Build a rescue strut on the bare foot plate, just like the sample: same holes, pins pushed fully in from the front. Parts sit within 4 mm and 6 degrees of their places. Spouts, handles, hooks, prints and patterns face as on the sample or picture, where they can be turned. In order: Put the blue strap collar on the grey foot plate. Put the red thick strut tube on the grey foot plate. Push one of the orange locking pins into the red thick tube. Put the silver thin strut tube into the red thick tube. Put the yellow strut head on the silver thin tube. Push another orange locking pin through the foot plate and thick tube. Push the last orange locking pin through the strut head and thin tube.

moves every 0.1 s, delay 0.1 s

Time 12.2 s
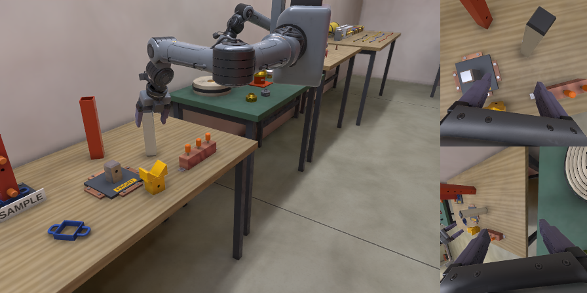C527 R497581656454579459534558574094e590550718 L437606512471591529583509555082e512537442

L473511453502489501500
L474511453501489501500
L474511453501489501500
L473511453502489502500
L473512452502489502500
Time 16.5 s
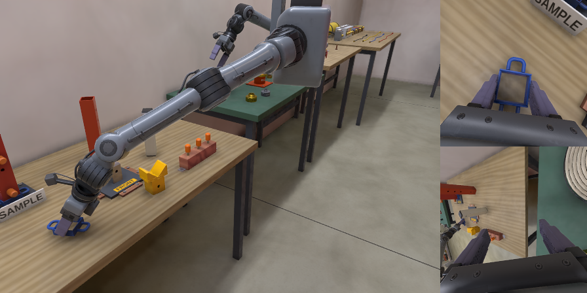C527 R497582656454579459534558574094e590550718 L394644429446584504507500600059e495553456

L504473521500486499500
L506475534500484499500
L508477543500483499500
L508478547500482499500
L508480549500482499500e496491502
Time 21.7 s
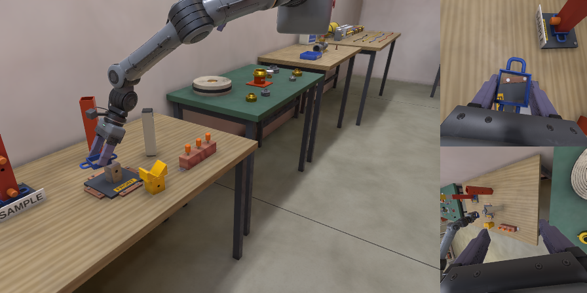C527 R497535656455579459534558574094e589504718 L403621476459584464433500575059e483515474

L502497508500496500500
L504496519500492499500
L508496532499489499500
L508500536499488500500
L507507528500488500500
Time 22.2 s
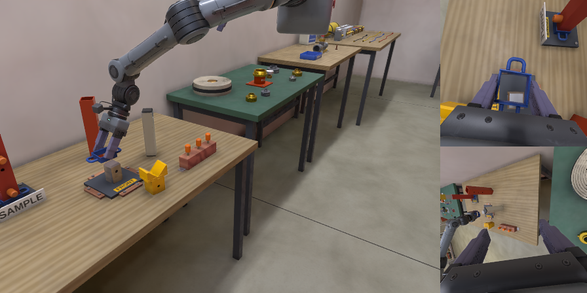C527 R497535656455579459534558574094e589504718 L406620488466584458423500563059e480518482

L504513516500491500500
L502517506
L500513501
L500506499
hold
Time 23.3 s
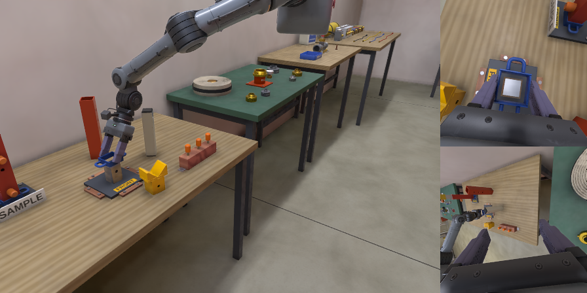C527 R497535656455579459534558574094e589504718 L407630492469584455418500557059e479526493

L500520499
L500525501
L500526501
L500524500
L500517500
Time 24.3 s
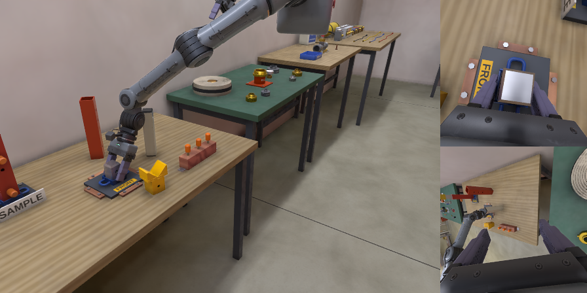C527 R497535656455579459534558574094e589504718 L407647493468584455418500557059e482538506

hold
L500500500
hold
hold
hold
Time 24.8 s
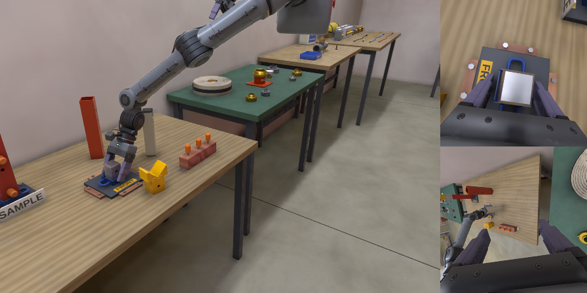C527 R497535656455579459534558574094e589504718 L407647492468584455418500557074e482538507

L500494500
L500485500
L499475499
L499468499
L500464500e493473475
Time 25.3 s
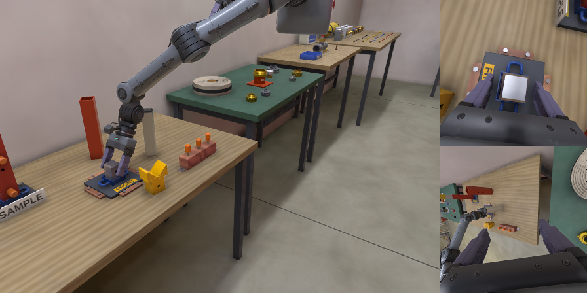C527 R497535656454579459534558574094e590504718 L407637492468584455418500557074e480530496

L499462502500501500500
L492460507501506499500
L484459513502511498500
L479458518501512499500
L477458523501512500500
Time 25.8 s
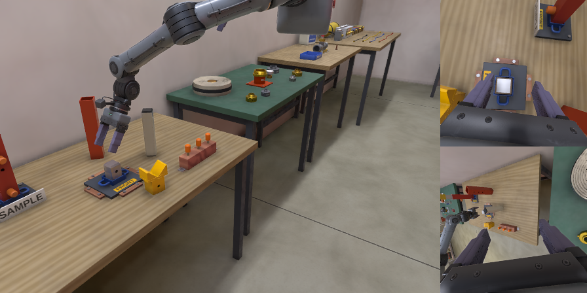C527 R497535656454579459534558574094e590504718 L401615498463585461426499568074e477516487

L476459526501511500500
L475459527501510500500
L475461529501510500500
L476462530500510500500
L477463532500510500500
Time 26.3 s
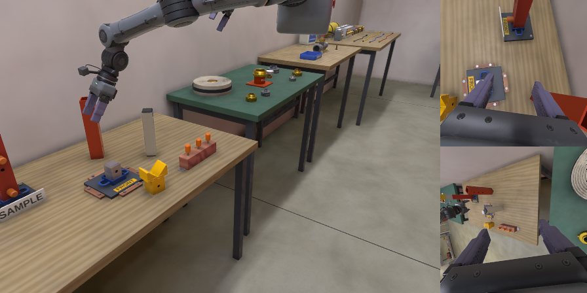C527 R497535656454579459534558574094e589504718 L388593513457585471442498581074e473506492

L477464535500510501500
L478467537499511502500
L478471539499513502500
L480480540499514502500e495488528
L483490537498514502500
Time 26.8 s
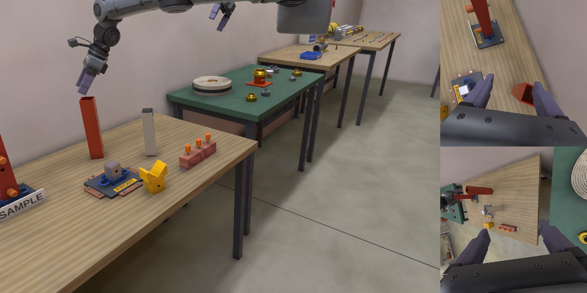C527 R497535656454579459534558574094e589504718 L376576533449584480462498592074e469498506

L488507528498513502500
L493521518498511502500
L498525508499506501500
L500521503
L499512500
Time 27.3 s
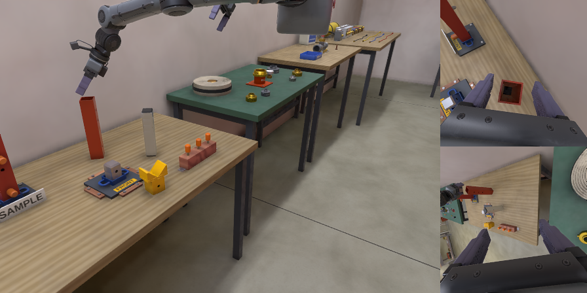C527 R497535656455579459534558574094e589504718 L372584543444582487477500597074e469503513

hold
hold
hold
L500507500
L500516500
L501526500
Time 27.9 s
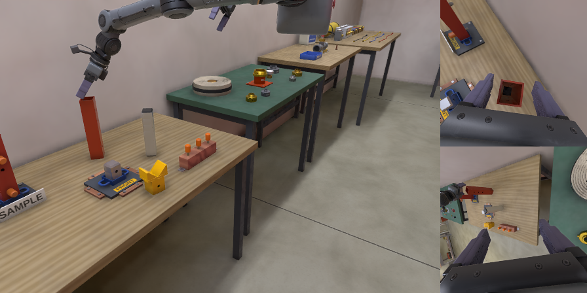C527 R497535656454579459534558574094e589504718 L372588542444582487477500597074e470506515

L500530500500500501500
L500527499
L500521500500500500460
L500514500500500500460
L500510500500500500460
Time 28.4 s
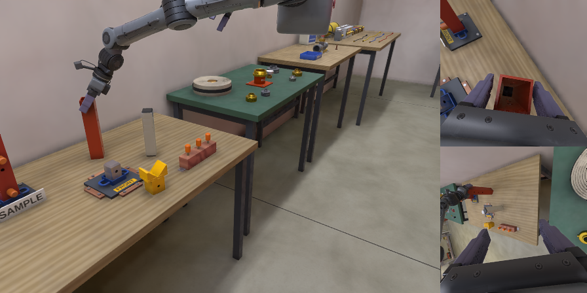C527 R497535656455579459534558574094e589504718 L372601542444582487477500597073e471514520

L499504499500500500460
L500501500500500500460
L501502500500500500490
L501501500500500500490
L500501500500500500490
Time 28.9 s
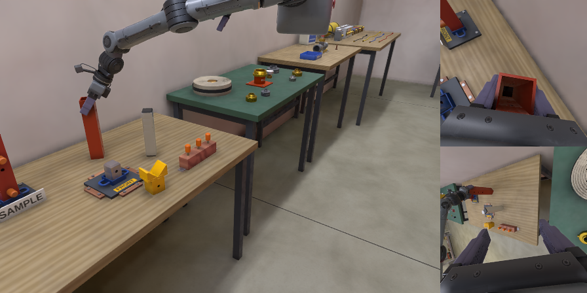C527 R497535656454579459534558574094e589504718 L372603542444582487477500597054e472515521

hold
hold
hold
hold
L501493500
L501485500500501501500
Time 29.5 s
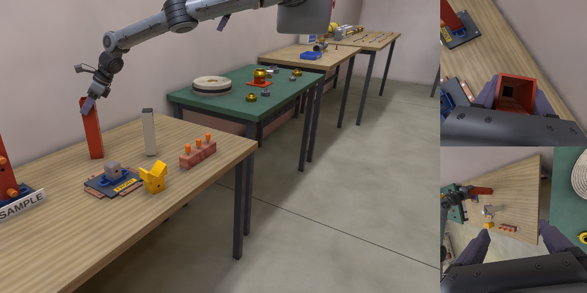C527 R497535656454579459534558574094e589505718 L372602542444582487477500597054e471514520

L499480498499503501500
L499481496499506500500
L501482493499511501500
L504484486498515501500
L510484477497517501500
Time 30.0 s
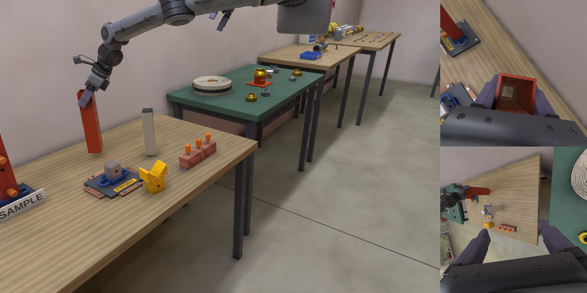C527 R497535657454579459534558574094e590504718 L372593540441581492489502599054e470506505

L515483471498517501500
L520483465499516500500
L524483462499516499500
L526483462500515499500
L527483463500514499500e528485449
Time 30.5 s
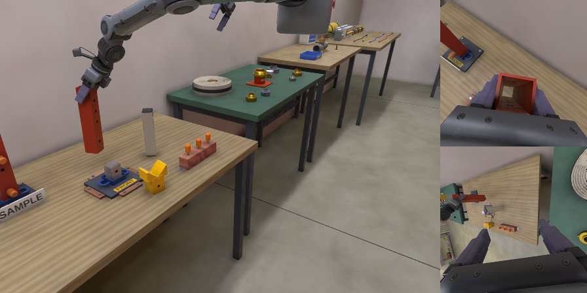C527 R497535656454579459534558574094e590504718 L383584522441581508520505598054e480496473

L528484463500514499500e531487455
L529485463501514499500
L530487463502514498500
L528489466502515498500
L521495475502514498500
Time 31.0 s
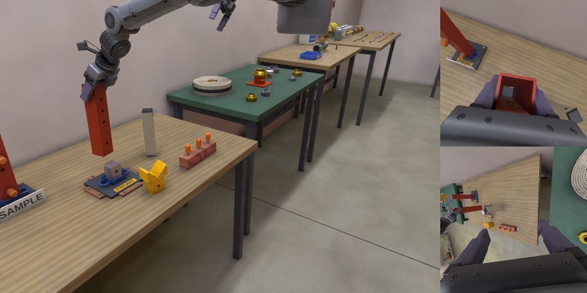C527 R497535656455579459534558574094e589504718 L399576502448582524546503589054e499492451

L515502484502511499500
L507509493501506499500
L502514497
L499509500
hold
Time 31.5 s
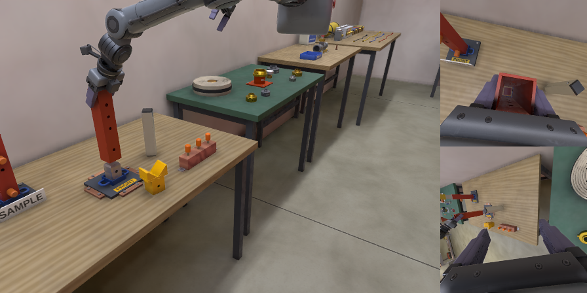C527 R497535656454579459534558574094e589504718 L405580496453582533557500582054e502493448

hold
hold
hold
L499505500
L499510500500499501500
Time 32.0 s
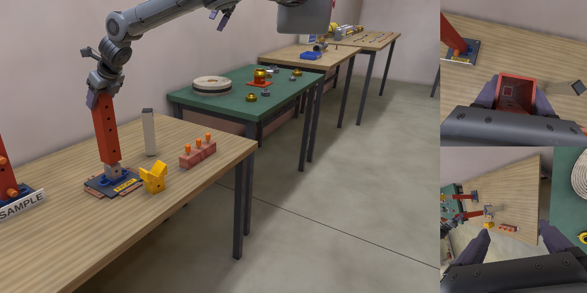C527 R497535656455579459534558574094e589504718 L404580496453582533557500582054e502494448

L500513500
L501513500
L500517500
L500521500
L500521500
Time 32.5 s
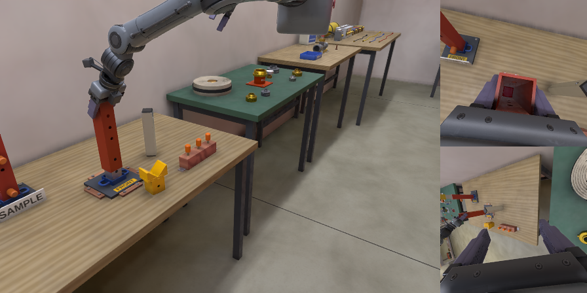C527 R497535656455579459534558574094e589504718 L405590496452582533557500583054e500497450

L500519500
L499517500e494503506
L500514500e494503505
L500510499e495501504
L500508500e497502503
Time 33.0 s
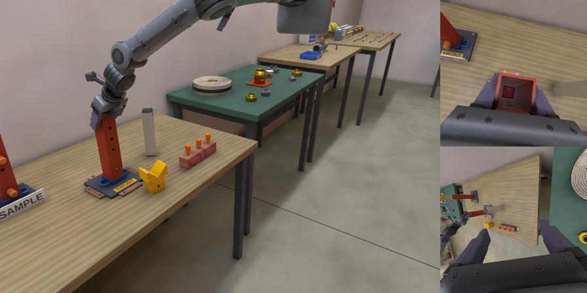C527 R497536656455579459534558574094e589504718 L405599496452582533556500583054e497499453

L500504500
hold
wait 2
L500501500500500500514
hold
hold
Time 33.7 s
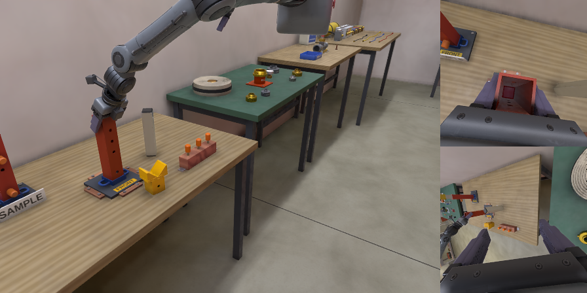C527 R497535656454579459534558574094e589504718 L404600496452581533556500583054e496499453

hold
hold
hold
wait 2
L500491500
L500480500
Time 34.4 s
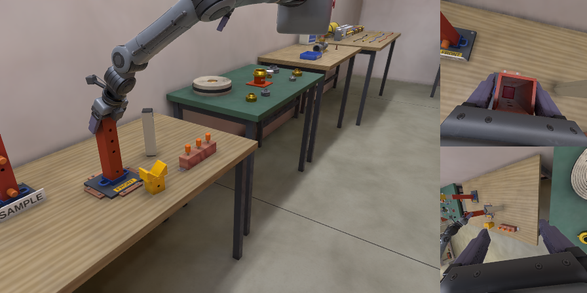C527 R497535656455579459534558574094e589504718 L404598496452582533556500583068e497499453

L500471499
L500466500
L501465502498503500500
L503468504495506500500
L505477506492509501500
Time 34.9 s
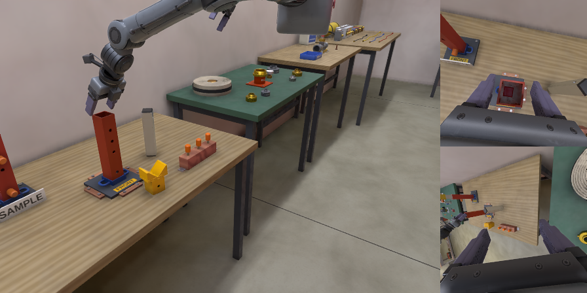C527 R497535656454579459534558574094e589504718 L405581497453582532560503580068e502493449

L508487508490512502500
L511493511489514502500
L512496514489515502500
L513499516489515501500
L515502518488514501500
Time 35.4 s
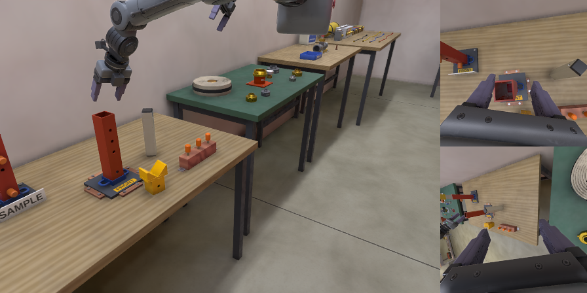C527 R497535656455579459534558574094e589504718 L411577503458587526578520559068e501491449

L516504520488514502500
L518506521489515502500e492495507
L519508522489515502500e489494510
L520510524489514501500
L521512525489514501500
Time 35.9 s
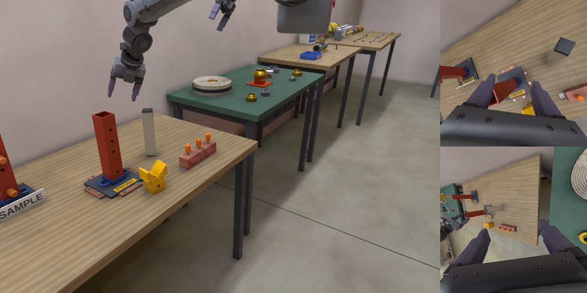C527 R497536656455579459534558574094e589504718 L421580515461590518590533530068e496488454

L521513526489514502500
L522514526489515502500e484504516
L522514526489515501500e483507518
L522515527489514502500e480504523
L522516527489514502474
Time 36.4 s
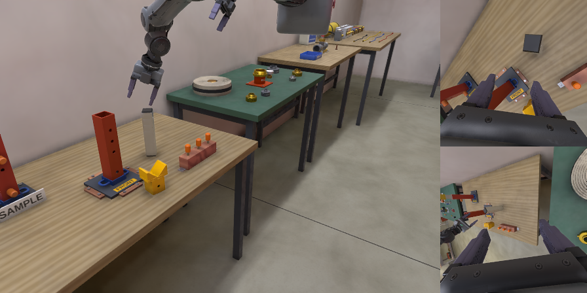C527 R497536656455579459534558574094e589504718 L433588530461592509592539496068e487489464

L522516527489515501500
L521516526489515501500
L521516526489514502500
L521516526489514502500
L520515524489515502500
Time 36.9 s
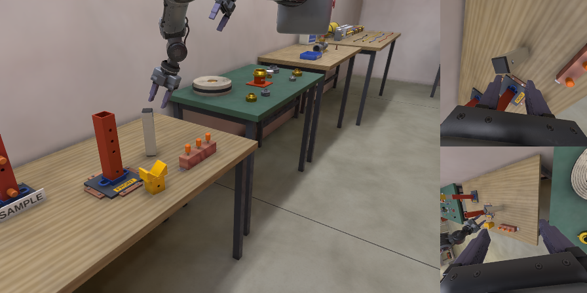C527 R497535656455579459534558574094e589504718 L445597545460591500585537463042e476492482

L518515523489515502500
L517515522489514501500e486506544
L517513521489514501500e489505544
L515511519489514502500
L514511516489514502500
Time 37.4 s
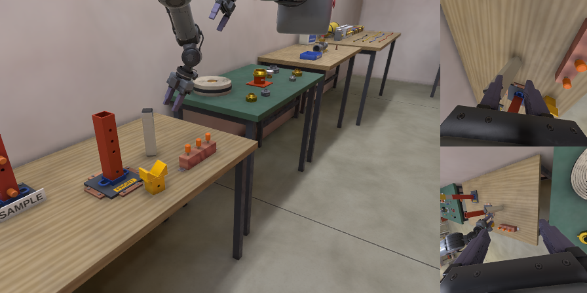C527 R497535656454579459534558574094e589504718 L454605557456589493569529434042e469496506

L512510515489515502500
L510509514489515502500
L508507510490514501500
L506505508491512501500
L504503505492509501500
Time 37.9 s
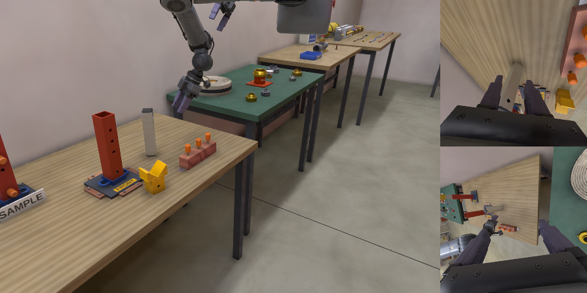C527 R497535656455579459534558574094e589504718 L459609563450586488548515414042e469499523

L503502504495507501500
hold
L500501499499501500500
L500500500
hold
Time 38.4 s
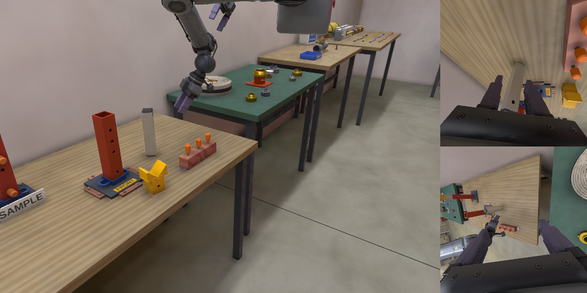C527 R497535656455579459534558574094e590504718 L460610564449585487542511410042e470500526

B500500501
B500500509
B500500525
B500500541
B500499554
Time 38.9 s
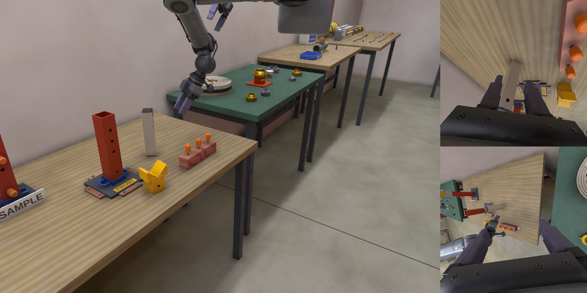C527 R491535650458579456529558576094e579504718 L461610556450585483548511413042e473500519

B500499562
B500500566
B500500563
B500500556
B500499544
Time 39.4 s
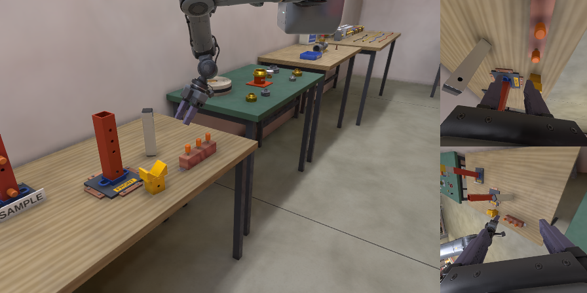C527 R475535627469579447510558581094e545504713 L468609528455585472567511427042e489500495

B500499528
B500500512
hold
hold
L500502501499502500500 B500500500
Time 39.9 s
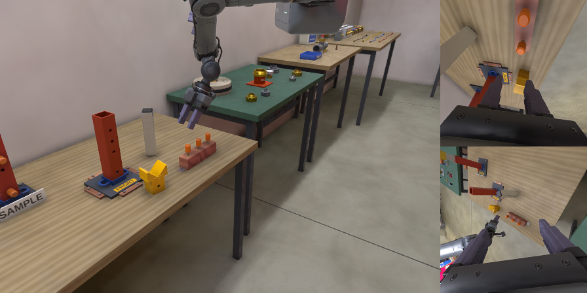C527 R473535622472579445506558581094e538504711 L470610522457585470571511430042e493500490

L500506501497504499500
L500514501494507499500
L499521502493509499500
L500522503494509499500
L500520502495508499500
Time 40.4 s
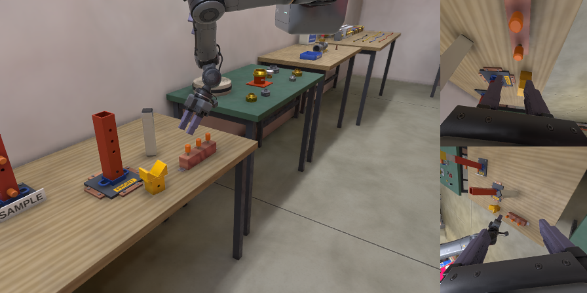C527 R473535622472579445506558581094e538504711 L470618523454583467561503421042e492506496

L500518500496505500500e503519505
L500515500e505521494
L500509500
hold
hold
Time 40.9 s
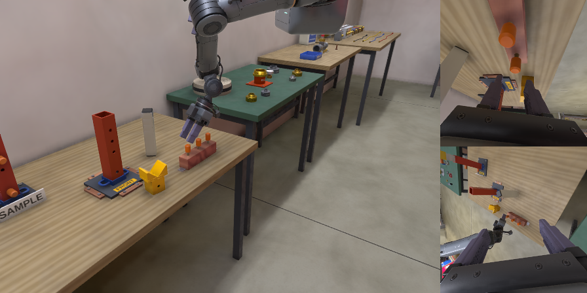C527 R473535621472579445506558581094e538504711 L470624523453582466558500418042e494513497

L500500500
L500502499
L500508500
L501514500501500499500
L501518500
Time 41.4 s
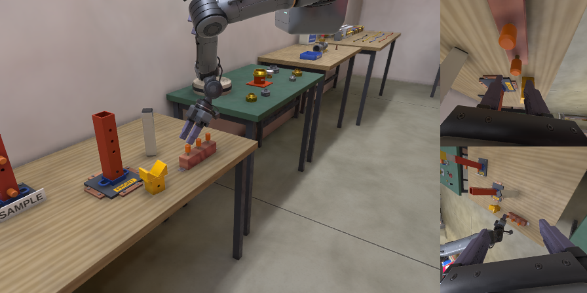C527 R473535622472579445506558581094e538504711 L470627523453582467558500418042e494515497

L500518500500500500460
L500515501500500500460
L501510501500500500460
hold
L500501499500500500471
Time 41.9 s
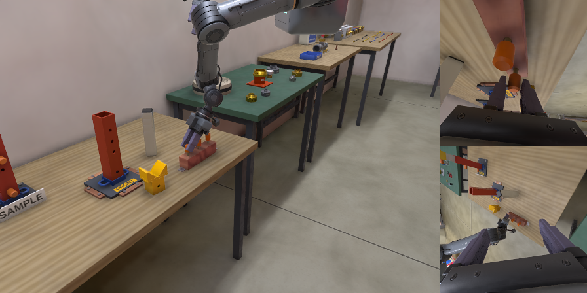C527 R473535621472579445506558581094e538504711 L470634523453582467558500418021e495519499

hold
hold
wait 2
L500491500
L500481500
L499472500
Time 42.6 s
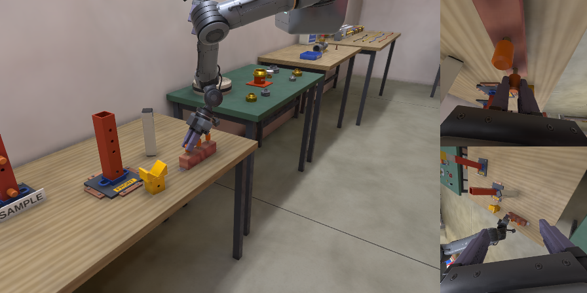C527 R473535622472579445506558581094e538504711 L470632523453582467558500418020e494516497

L499467500501499500500
L499472499504497501500
L498481497507494502500
L497489495510491502500
L496494495512489503500
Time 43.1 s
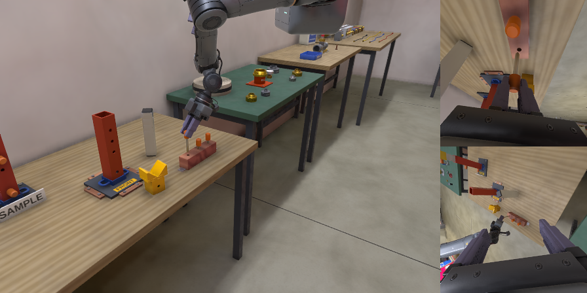C527 R473535621472579445506558581094e538504711 L470618522454584471563508423020e494507488

L495497493513489503500
L494498491514489504500
L492497489514489504500
L492497488514489504500
L491498487514488504500
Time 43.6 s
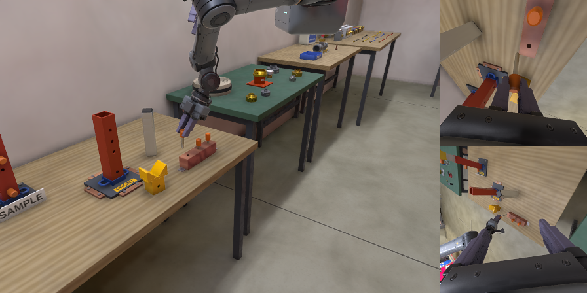C527 R473535621472579445506558581094e538504711 L466616518453587482576529443020e500504471

L491498485514489504500
L490498483513489505500
L489498482513489505500
L488499482514489505500
L488498481514489505500e527504469
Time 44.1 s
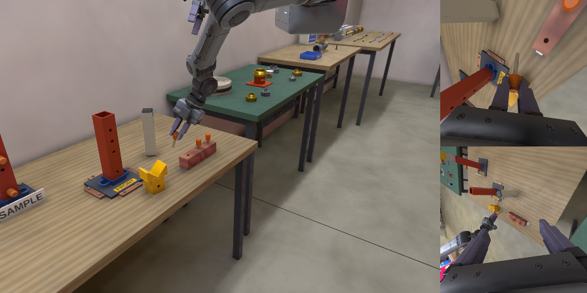C527 R473535621472579445506558581094e538504711 L461615509449586494583548471021e511503455

L487498479514490505500e531509470
L487499477514490505500
L486498477514490506500
L486498477514490506500
L486499477514490506500
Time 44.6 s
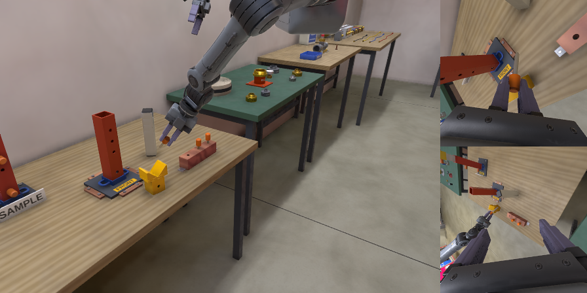C527 R473535621472579445506558581094e538504711 L453614497440580505580560502021e525506442

L485499477515490506500
L485498478515491506500
L485498478514491506500
L485498479515491506500
L485497480515491506500
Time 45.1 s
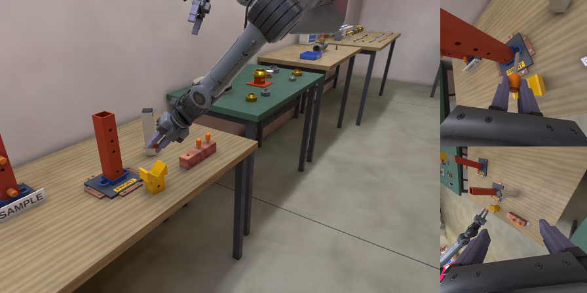C527 R473535621472579445506558581094e538504711 L445614484430570514570563533021e533510438

L486498482515492506500
L486498485515492506500
L487498488515492506500
L487497492515493505500
L487498496514493505500
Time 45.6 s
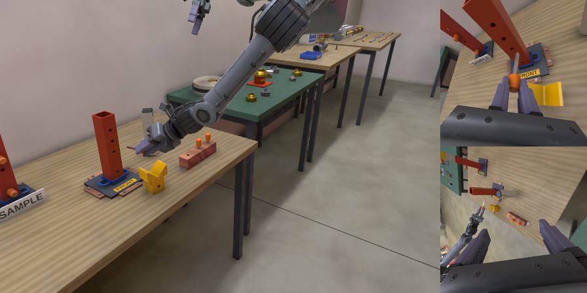C527 R473535621472579445506558581094e538504711 L438613476420557521556556561021e536515438

L486498500511494504500
L486499505506497502500
L486499508
L491500506
hold
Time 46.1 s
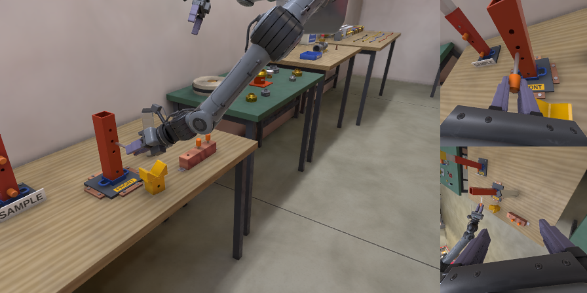C527 R472535621472579445506558581094e538504711 L430612477417550523550550571020e533519441

L500499500
hold
hold
hold
L496499503
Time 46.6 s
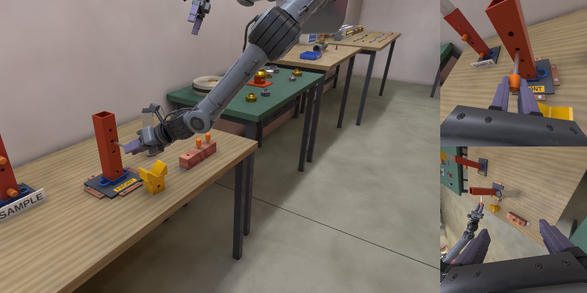C527 R473535621472579445506558581094e538504711 L430612477417550523550550571021e533519441

L492499505500500501500
L490499506
L491499506
L489499508
L486500510e487501509
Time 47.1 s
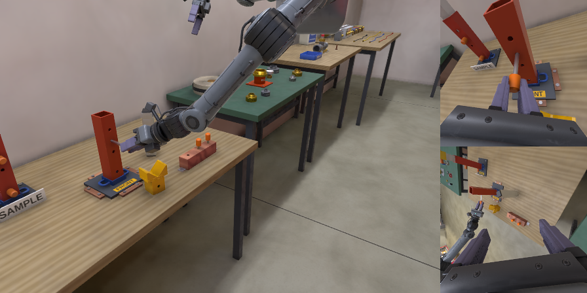C527 R473536621472579445506558581094e538504711 L426611480416549523549550571021e530520444

L483500512
L482500513
L483500512
L483500512
L484500512
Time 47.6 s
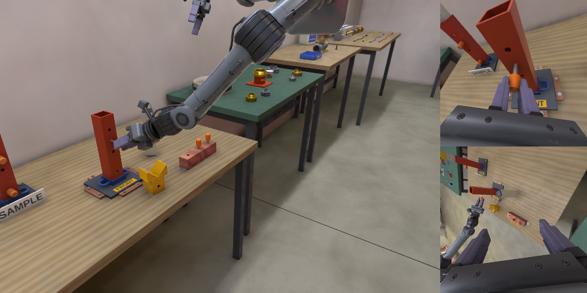C527 R473536621472579445506558581094e538504711 L418611485416549523549550571021e524522449

L485500511
L487500510
L489500508
L492500506
hold
